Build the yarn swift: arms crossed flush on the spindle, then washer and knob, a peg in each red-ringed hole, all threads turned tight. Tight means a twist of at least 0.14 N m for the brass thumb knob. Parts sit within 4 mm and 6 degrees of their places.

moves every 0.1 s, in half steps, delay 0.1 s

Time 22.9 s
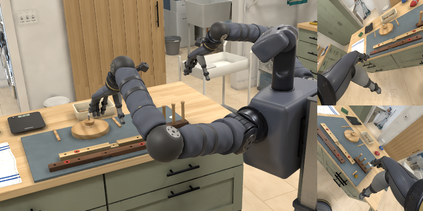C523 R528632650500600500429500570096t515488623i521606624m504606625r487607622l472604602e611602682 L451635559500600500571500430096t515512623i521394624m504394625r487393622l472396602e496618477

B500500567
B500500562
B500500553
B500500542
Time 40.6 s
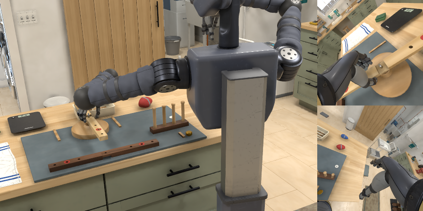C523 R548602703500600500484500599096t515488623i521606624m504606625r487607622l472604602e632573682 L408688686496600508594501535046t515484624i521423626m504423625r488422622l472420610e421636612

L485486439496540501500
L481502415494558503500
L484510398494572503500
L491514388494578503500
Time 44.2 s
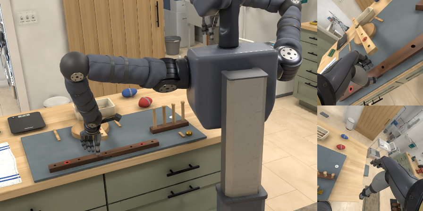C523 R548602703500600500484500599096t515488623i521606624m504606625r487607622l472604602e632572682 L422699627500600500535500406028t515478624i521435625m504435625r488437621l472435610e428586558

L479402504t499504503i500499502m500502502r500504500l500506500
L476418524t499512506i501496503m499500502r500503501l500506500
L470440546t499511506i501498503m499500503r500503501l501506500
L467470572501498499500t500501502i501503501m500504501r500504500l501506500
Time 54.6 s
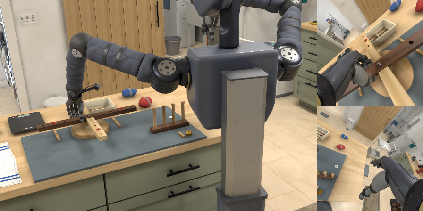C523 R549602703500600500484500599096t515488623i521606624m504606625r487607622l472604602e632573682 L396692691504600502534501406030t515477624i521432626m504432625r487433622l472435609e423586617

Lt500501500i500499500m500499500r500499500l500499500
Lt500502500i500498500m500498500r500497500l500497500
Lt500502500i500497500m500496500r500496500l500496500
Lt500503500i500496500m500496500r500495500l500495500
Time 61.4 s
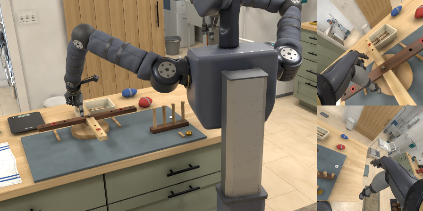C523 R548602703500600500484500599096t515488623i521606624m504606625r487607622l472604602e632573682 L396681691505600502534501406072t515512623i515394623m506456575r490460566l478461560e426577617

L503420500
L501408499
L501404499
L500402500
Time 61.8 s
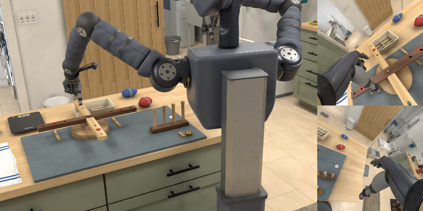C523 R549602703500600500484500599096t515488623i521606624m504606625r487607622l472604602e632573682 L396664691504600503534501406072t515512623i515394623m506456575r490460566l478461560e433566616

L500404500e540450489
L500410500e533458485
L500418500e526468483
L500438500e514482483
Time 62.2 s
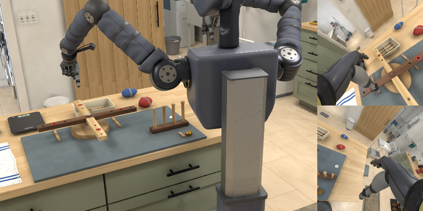C523 R549602703500600500484500599096t515488623i521606624m504606625r487607622l472604602e632572682 L396643691504600503534501406072t515512623i515394623m506456575r490460566l478461560e441554613

L500462500e506492486
L500482500
hold
L500500500
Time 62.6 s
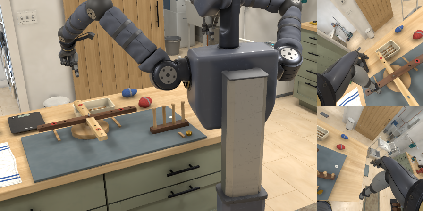C523 R549602703500600500484500599096t515488623i521606624m504606625r487607622l472604602e632573682 L396633691504600503534501406072t515512623i515394623m506456575r490460566l478461560e443552610

hold
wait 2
L499500499
L496500499503500500500
L492500497507498499500
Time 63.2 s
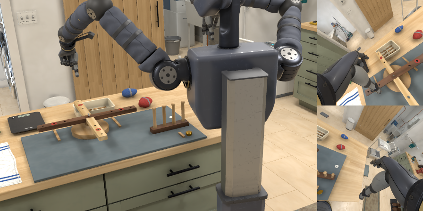C523 R549602703500600500484500599096t515488623i521606624m504606625r487607622l472604602e632573682 L396633691505600502534501406072t515512623i515394623m506456575r490460566l478461560e443552610

L489500494510498499500
L485500493511498497500
L482500493514496497500
L482502493517494497500
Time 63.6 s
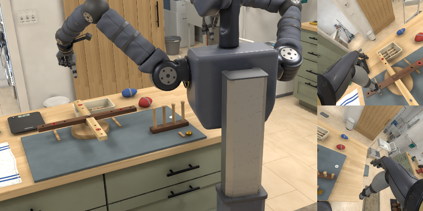C523 R549602703500600500484500599096t515488623i521606624m504606625r487607622l472604602e632573682 L393633690506599511535508407072t515512623i515394623m506456575r490460566l478461560e439555604

L480504494518494496500
L480508494520494495500
L482510496521494496500
L483512500524494496500
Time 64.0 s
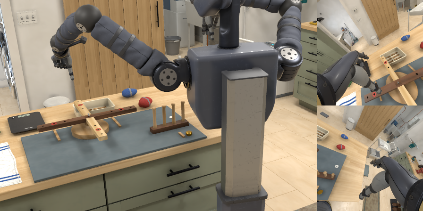C523 R549602703500600500484500599096t515488623i521606624m504606625r487607622l472604602e632573682 L389635690508596526540520411072t515512623i515394623m506456575r490460566l478461560e432562594

L484516504526494495500
L490518510527492493500
L497520517528492492500
L504520527528494489500
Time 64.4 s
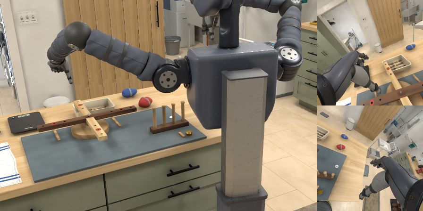C523 R548602703500600500484500599096t515488623i521606624m504606625r487607622l472604602e632573682 L386637691510590542545533417072t515512623i515394623m506456575r490460566l478461560e426573586

L512520535528494489500
L521518544528494489500
L531518554528494489500
L540514564527494487500
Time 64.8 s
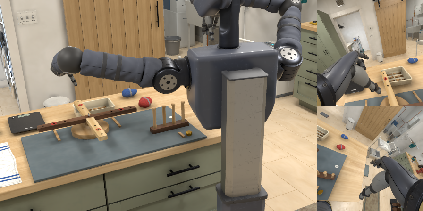C523 R548602703500600500484500599096t515488623i521606624m504606625r487607622l472604602e632573682 L389641700515578561552546428072t515512623i515394623m506456575r490460566l478461560e419593581

L552512573526492483500
L559514580523490478500
L567518588517488472500e501598561
L583516595513490470500e508582576
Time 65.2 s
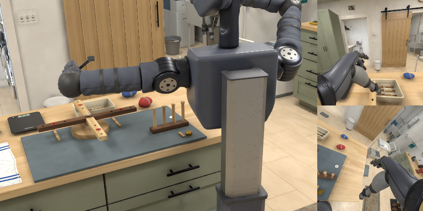C523 R548602703500600500484500599096t515488623i521606624m504606625r487607622l472604602e632573682 L401645718521560577565550443072t515512623i515394623m506456575r490460566l478461560e416621591

L601506600509492472500e513566588
L621494600506496475500e520554598
L639474599504500479500e527538608
L652460595503504480500e534520612
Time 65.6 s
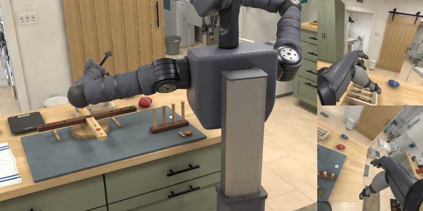C523 R548602703500600500484500599096t515488623i521606624m504606625r487607622l472604602e632573682 L422646738528551581576539449072t515512623i515394623m506456575r490460566l478461560e419632607

L658452586500504483500e540502615
L656458573492502483500e546484615
L645480559478498477500e551470609
L630508543462492473500e556456602
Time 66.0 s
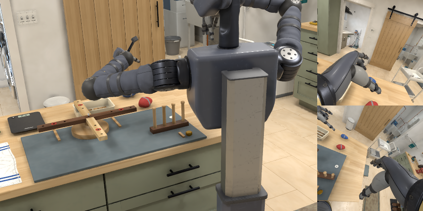C523 R549602703500600500484500599096t515488623i521606624m504606625r487607622l472604602e632572682 L461636759538549579581524446072t515512623i515394623m506456575r490460566l478461560e431631638

L613530524454486476500e557448590
L598536502448484481500e559438580
L586530482446484488500e556434566
L577520470449486497500e556432557
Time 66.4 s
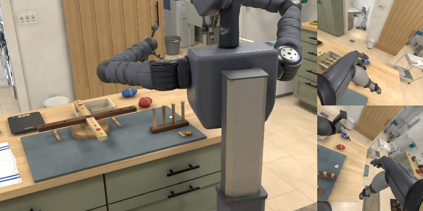C523 R549602703500600500484500599096t515488623i521606624m504606625r487607622l472604602e632572682 L483642762541565565587494451072t515512623i515394623m506456575r490460566l478461560e441621653

Re500506500 L567512460450486504500e559432549
L557502452452484508500e560436542
L549492447456484512500e559432532
L539488445460486514500e554436523
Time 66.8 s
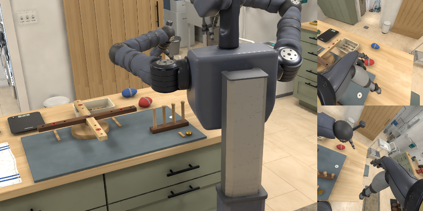C523 R548602703500600500484500599096t515488623i521606624m504606625r487607622l472604602e632572682 L498645753533585541592480467072t515512623i515394623m506456575r490460566l478461560e454607663

L529482444465486515500e552444519
L522474445467484515500e548446512
L513474448472482517500e547450507
L509474452476482515500e541454505
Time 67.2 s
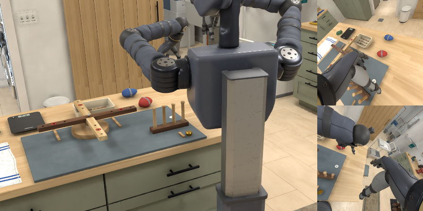C523 R549602703500600500484500599096t515488623i521606624m504606625r487607622l472604602e632573682 L504642740519596519597484484072t515512623i515394623m506456575r490460566l478461560e465593668

L506476458480482514500e535464502
L502476462483484514500e530474502
L499480467487486513500e524480502
L499484476490488510500e520482500
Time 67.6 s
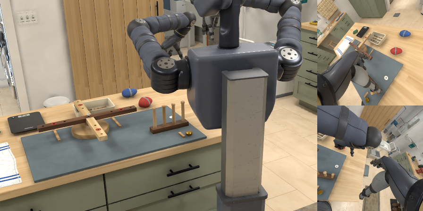C523 R549602703500600500484500599096t515488623i521606624m504606625r487607622l472604602e632573682 L505636729506600506600494499072t515512623i515394623m506456575r490460566l478461560e473585668

L500488483493492507500e516486499
L500492489496496504500e510488499
Le503496500
hold
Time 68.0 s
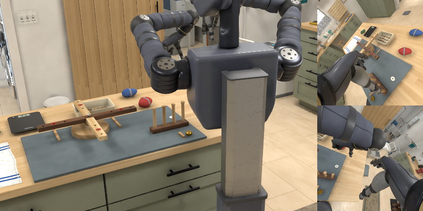C523 R549602703500600500484500599096t515488623i521606624m504606625r487607622l472604602e632573682 L505633725500600500600500506072t515512623i515394623m506456575r490460566l478461560e476581668

L500500500
hold
hold
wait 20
L494506514500508500500t500498501i500506502e504494499
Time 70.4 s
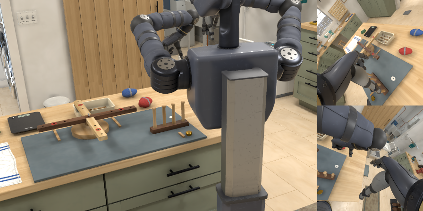C523 R549602703500600500484500599096t515488623i521606624m504606625r487607622l472604602e632573682 L505633725500600500600500506072t515512623i515394623m506456575r490460566l478461560e476582668

L487514527500518500500t500490501i500517500e503490497
L479520527500524500500t500488501i500518497e489494494
L476526518500528500500t500486501i500514494
L484546507500520500500i501513484
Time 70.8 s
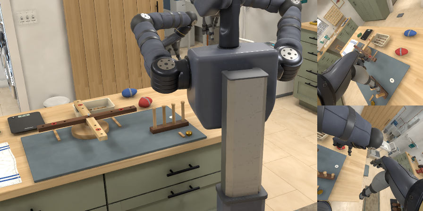C523 R549602703500600500484500599096t515488623i521606624m504606625r487607622l472604602e632573682 L502636729500600500600500494058t515506624i515410624m506456575r490460566l478461560e476580667

L497566497501508499500i501511486
L506580494t500500497i501509490
L509584494500502500500t500496494i500502497
L507586493t501490486i500501499e503536511
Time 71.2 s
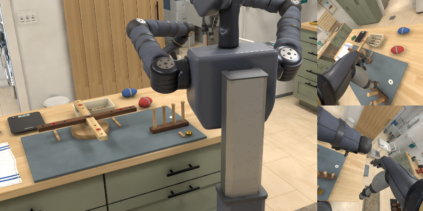C523 R548602703500600500484500599096t515488623i521606624m504606625r487607622l472604602e632573682 L501650730500600500599500485041t515496625i516424608m506456575r490460566l478461560e472587668

L506586492500502500500t501489484e503540511
L507586490500502500500t500490487i500501500e500550511
L506586492t499497500i500503500
L506586492500502500500t499494504i501509497m500500497r500500498l501499498
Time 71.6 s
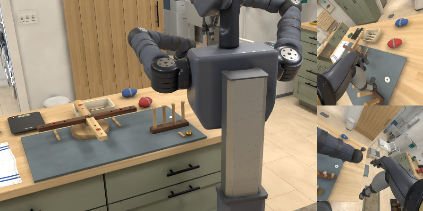C523 R549602703500600500484500599096t515488623i521606624m504606625r487607622l472604602e632573682 L502669728500600500599500483028t516484609i516425607m506456575r490460566l478461560e472596671

L507586493t500498498i500499500m500500499r500499500l501500500
L507586493500502500500t500495495i500504499m500500499r500500499l500500499
L506586492t500504496i499495502m500500502r500500501l500500501e514544506
L506586492501502499500t500502498m500500501e511552503
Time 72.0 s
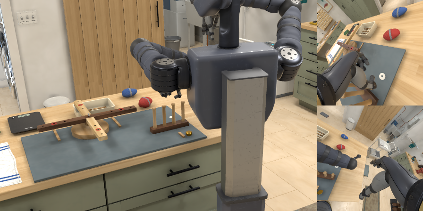C523 R549602703500600500484500599096t515488623i521606624m504606625r487607622l472604602e632573682 L504689726500600499598500482022t516479608i517429607m506456573r490460565l479461559e474608673

L506582494501502499500t501502499e508564500
L504568496e506560497
L503548497i500499500e504548496
L501524499e503526497
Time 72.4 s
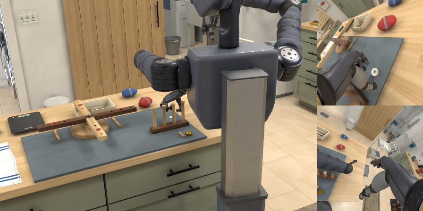C523 R549602703500600500484500599096t515488623i521606624m504606625r487607622l472604602e632573682 L505708725501600500598499481025t516481606i516426608m506456574r490460566l479461560e477623673

L499506499e499508499
L499500499
hold
hold
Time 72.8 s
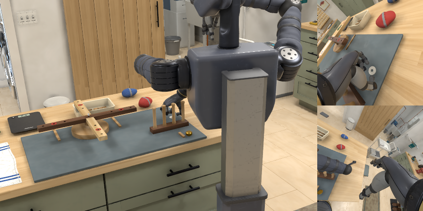C523 R549602703500600500484500599096t515488623i521606624m504606625r487607622l472604602e632573682 L505710725501600500598499481025t517481606i516425608m506456574r490460566l479461560e476624673

L500504500
L500508500501502501500
hold
L501502499
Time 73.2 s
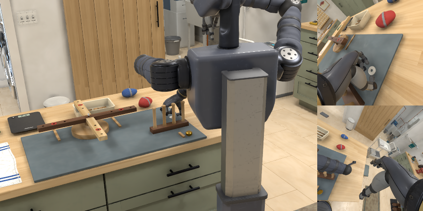C523 R549602703500600500484500599096t515488623i521606624m504606625r487607622l472604602e632573682 L505711725500600500598500480025t517481606i516425608m506456574r490460566l479461560e477625673

L500502497
L499504499t500496500i500504500
Li500505500
Lt500496500
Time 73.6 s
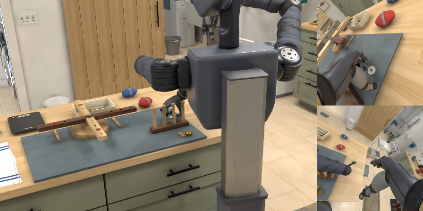C523 R549602703500600500484500599096t515488623i521606624m504606625r487607622l472604602e632573682 L505712725500600500598500480023t517479606i517427608m506456574r490460566l479461560e477625673

Li500505500
Li500505500
Lt501498500i501505500
Lt501497500i501505500
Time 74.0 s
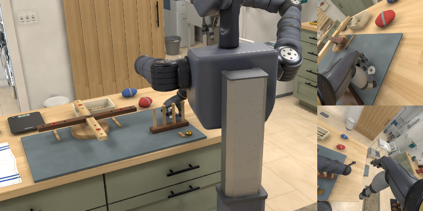C523 R549602703500600500484500599096t515488623i521606624m504606625r487607622l472604602e632573682 L505712725500600500598500480017t517476606i517432608m506456574r490460566l479461560e477625673

Lt501496500i501505500
Lt500496500i500505500
Lt500496500i500505500
Lt500497500i500505500
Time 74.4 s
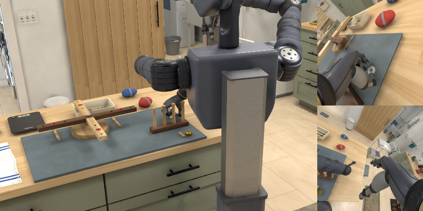C523 R549602703500600500484500599096t515488623i521606624m504606625r487607622l472604602e632573682 L505712725500600500598500480010t518473606i518438608m506456574r490460566l479461560e477625673

Lt500496500i501505500
Lt500496500i501505500
Lt500496500i501505500
Lt500496500i500505500
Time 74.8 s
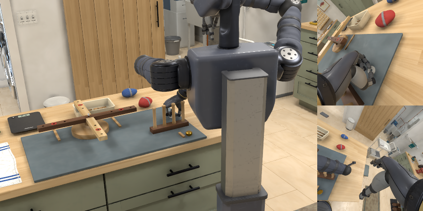C523 R549602703500600500484500599096t515488623i521606624m504606625r487607622l472604602e632573682 L505712725500600500598500480003t517468606i519444608m506456574r490460566l479461560e477625673

Lt500496500
Lt500496500
Lt500496500
L500502500t500497500
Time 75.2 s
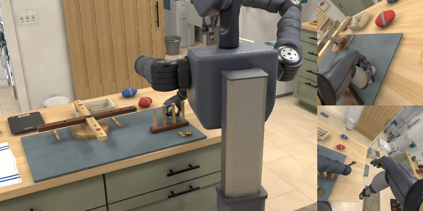C523 R549602703500600500484500599096t515488623i521606624m504606625r487607622l472604602e632573682 L505712725500600500598500480000t517463607i519448608m506456574r490460566l479461560e477625673

Lt500496500
L501502499t500495499i500501499
Lt501498498i501503498r500500499l500500499
Li501504498m500500497r500500497l500500497
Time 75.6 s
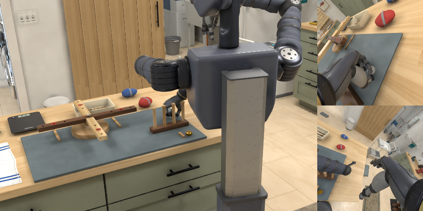C523 R549602703500600500484500599096t515488623i521606624m504606625r487607622l472604602e632573682 L505712725500600500598500480000t517459607i519448609m506456574r490460566l479461560e477626673

L500500500
Lt500498499m500500497r500500497
Lm500500497r500499498l500499498
Lr500499498
Lm500500498
Ll501500499
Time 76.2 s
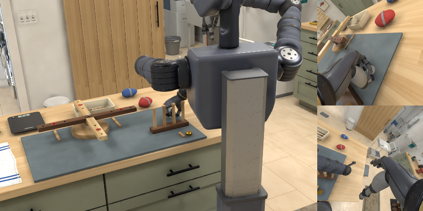C523 R549602703500600500484500599096t515488623i521606624m504606625r487607622l472604602e632573682 L505712725500600500598500480000t518461606i520449608m506456569r490459561l478460556e477626673

hold
Lt500498499i500501499
L500498500t500503500i499496500m500500501r500500501l500500501
L500496500t499511501i498485500m500500502r500500502l500500502
Lt499518501i497480500m500499504r499499503l500500503
Lt499516501i497480500r500500502l500500502
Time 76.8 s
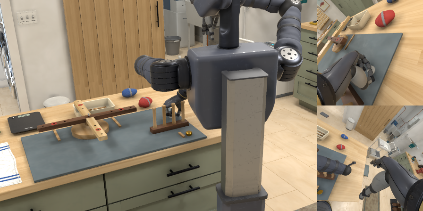C523 R549602703500600500484500599096t515488623i521606624m504606625r487607622l472604602e632573682 L505712725500600500598500480003t517466607i518441608m506456570r490459562l479460556e477626673

Lt500511501i499489500m500500502r500500502l500500502
Lt500505499m500501502
Lm500501502r500500502l500501501
Lr500501501
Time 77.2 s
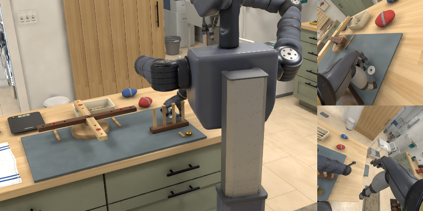C523 R549602703500600500484500599096t515488623i521606624m504606625r487607622l472604602e632573682 L505712725500600500598500480024t517481607i517426608m506457574r490459565l478460559e477625673

Lr500501501
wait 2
L500502500
L500506500
L500508500497500500500
L500508500
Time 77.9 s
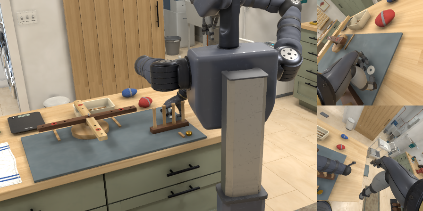C523 R549602703500600500484500599096t515488623i521606624m504606625r487607622l472604602e632573682 L505712725500600500598500480025t517481606i517426608m506457574r490460566l478461559e477626673

hold
hold
L500500500t500496500i500505500
hold
hold
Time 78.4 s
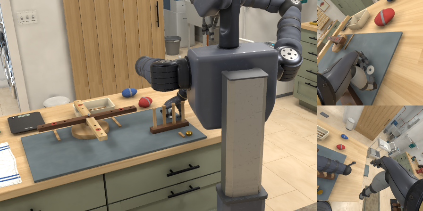C523 R549602703500600500484500599096t515488623i521606624m504606625r487607622l472604602e632573682 L505713725500600499598500480024t517480606i517426608m506457574r490460566l478461559e478627673

Lt500498500i501505500
Lt500497500i500505500
hold
Lt500497500i500505500
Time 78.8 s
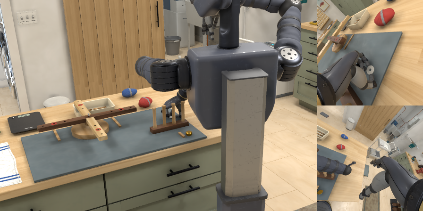C523 R549602703500600500484500599096t515488623i521606624m504606625r487607622l472604602e632573682 L505713725500600499598500480015t517475606i517434608m506457574r490460566l478461559e477627673

Lt501497500i501505500
Lt500500499i500501500
L501502499t501497498i501503498m500500497r500500498l501500498
Lt500497498r500500497
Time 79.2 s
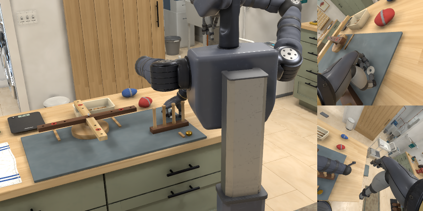C523 R549602703500600500484500599096t515488623i521606624m504606625r487607622l472604602e632573682 L505713725500600499598500480014t517475607i518436608m506457574r490460566l478461559e477626673

Lt500496499i500505498m500500497l501499497
Lm500500497r500500497
Li501505499m500500497r500500497l500500498
Lm500500497l500500498
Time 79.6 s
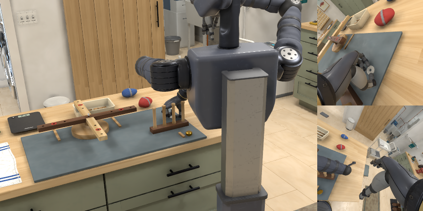C523 R549602703500600500484500599096t515488623i521606624m504606625r487607622l472604602e632573682 L505713725500600499598500480013t517474607i517435608m506456570r490460562l479460556e478627673

Lm500500497r500500497l500500498
hold
L496494499m500500497r500499498l500499498
L490474499
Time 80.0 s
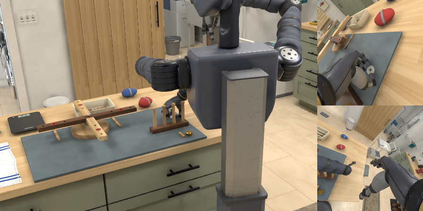C523 R549602703500600500484500599096t515488623i521606624m504606625r487607622l472604602e632573682 L505713725500600499598500480013t517473607i518435608m506456567r490460560l479460554e478627673

L473452493500504500500
L442438481500510500500m500499499r499499499
L415432474500512500500e404436465
L401430471500514500500e399432454
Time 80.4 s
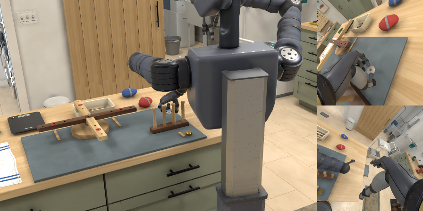C523 R549602703500600500484500599096t515488623i521606624m504606625r487607622l472604602e632573682 L496702722500600499597500475013t517473607i518435608m506456565r490459558l478459553e462616668

Re500500500 L397432469500516500500e400440441
L394440467500516500500e402454428
L391450467500516500500e410458420
L387462465500516500500
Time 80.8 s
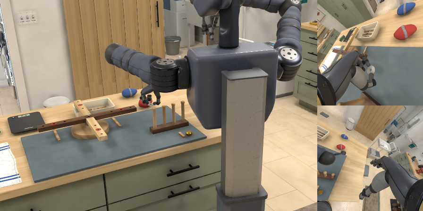C523 R548602703500600500484500599096t515488623i521606624m504606625r487607622l472604602e632573682 L475689716500600500594500465013t517473607i518435608m506456564r490459558l478459553e445607658

L383474464500516500500
L380486464500518500500e430496400
L380496464500518500500e437508393
L379498465500518500500e446524391
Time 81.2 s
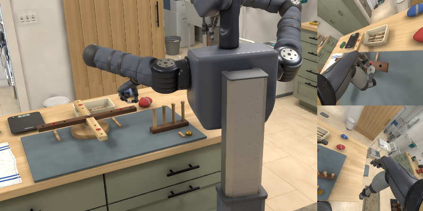C523 R548602703500600500484500599096t515488623i521606624m504606625r487607622l472604602e632573682 L450683708501600500588500453013t517473607i518435608m506456564r490459558l478459553e428603636

L377500464500518503500e457524394
L377500464500518503500e470516404
L387502465500516500500e479514414
L398500468500514500500e488510431
